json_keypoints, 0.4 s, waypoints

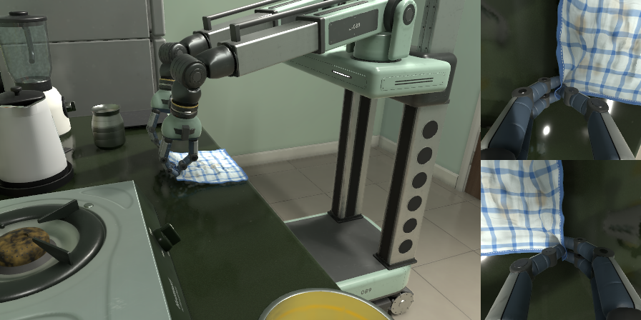R 703 142 50, 21 20 -96, 98 -1 21, 0, tips 0 -2 142, 12 7 145, -12 8 145. L 703 317 48, 13 -14 -98, -99 0 -14, 0, tips 0 2 145, 12 -5 147, -12 -6 145. Camera 861 1181 462, -32 -86 -41, -94 35 0
{"right": {"points": [678.0, 118.6, 164.4, 693.6, 142.4, 47.4, 713.1, 142.3, 51.7], "thumb": [0.0, -1.7, 142.2], "index": [11.5, 7.4, 145.0], "middle": [-11.5, 8.3, 145.1]}, "left": {"points": [687.3, 334.2, 166.2, 693.6, 317.2, 47.1, 713.4, 317.1, 49.8], "thumb": [0.0, 1.6, 144.7], "index": [11.5, -5.4, 147.2], "middle": [-11.5, -5.5, 145.1]}}

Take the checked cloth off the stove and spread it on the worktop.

{"right": {"points": [714.8, 116.2, 137.6, 742.7, 142.3, 23.4, 761.6, 142.0, 29.7], "thumb": [0.0, 6.0, 137.9], "index": [11.5, 0.4, 141.9], "middle": [-11.5, 0.3, 141.9]}, "left": {"points": [730.3, 327.2, 143.2, 742.8, 317.2, 23.8, 762.5, 317.0, 27.6], "thumb": [0.0, -12.2, 137.3], "index": [11.5, 7.9, 140.8], "middle": [-11.5, 3.5, 141.2]}}
